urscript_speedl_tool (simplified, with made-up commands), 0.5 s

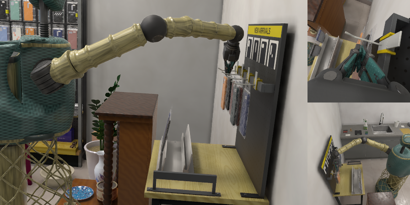R 419 226 1820, 3 87 50, 100 0 -7, 1. Base. Camera 717, 1 23 97, 100 -5 0

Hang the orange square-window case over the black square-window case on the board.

speedl(in_tool([0.001, 0.003, 0.001, 0.01, -0.01, 0.00]), a=5)
rq_move(218)
set_base([0.000, 0.000, 0.000])
